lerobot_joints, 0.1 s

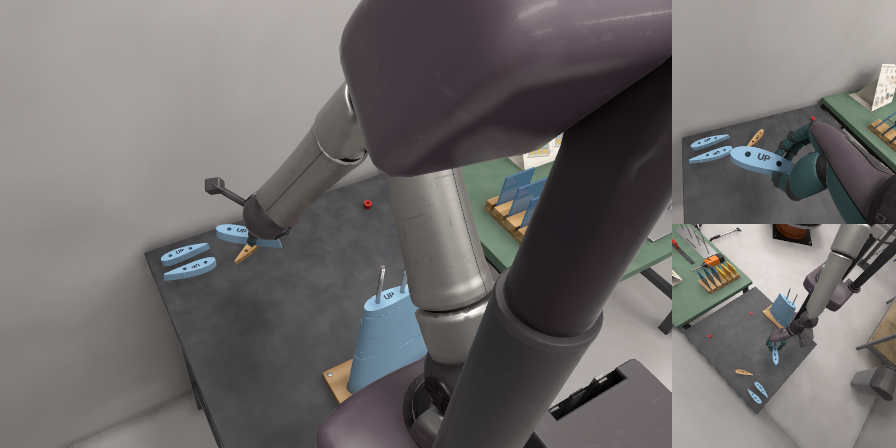R joints -5 35 13 114 81 -31 -21, 565 75 253, 26 23 -94, 65 -76 0, 17, tips 15 31 124, 24 63 125, 6 63 124, -10 42 56, -22 41 51. Torso joints 778. Base. Camera -148 334 1041, 60 -37 -71, -48 -87 4
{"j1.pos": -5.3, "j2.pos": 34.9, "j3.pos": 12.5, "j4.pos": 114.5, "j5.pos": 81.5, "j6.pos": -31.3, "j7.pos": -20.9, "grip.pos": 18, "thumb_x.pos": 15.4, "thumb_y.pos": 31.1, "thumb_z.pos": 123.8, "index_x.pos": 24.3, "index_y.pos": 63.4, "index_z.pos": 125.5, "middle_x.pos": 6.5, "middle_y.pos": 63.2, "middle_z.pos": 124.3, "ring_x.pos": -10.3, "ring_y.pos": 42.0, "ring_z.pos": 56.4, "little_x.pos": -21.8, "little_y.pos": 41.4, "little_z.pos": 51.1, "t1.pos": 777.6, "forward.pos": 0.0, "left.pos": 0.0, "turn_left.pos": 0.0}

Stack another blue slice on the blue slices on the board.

{"j1.pos": 5.2, "j2.pos": 21.3, "j3.pos": 11.0, "j4.pos": 123.2, "j5.pos": 67.1, "j6.pos": -13.2, "j7.pos": -27.0, "grip.pos": 3, "thumb_x.pos": 17.2, "thumb_y.pos": 50.8, "thumb_z.pos": 117.3, "index_x.pos": 22.5, "index_y.pos": 52.1, "index_z.pos": 122.0, "middle_x.pos": 5.9, "middle_y.pos": 54.8, "middle_z.pos": 121.1, "ring_x.pos": -10.5, "ring_y.pos": 42.1, "ring_z.pos": 56.2, "little_x.pos": -21.4, "little_y.pos": 41.5, "little_z.pos": 50.9, "t1.pos": 777.5, "forward.pos": 0.2, "left.pos": -0.1, "turn_left.pos": 0.0}
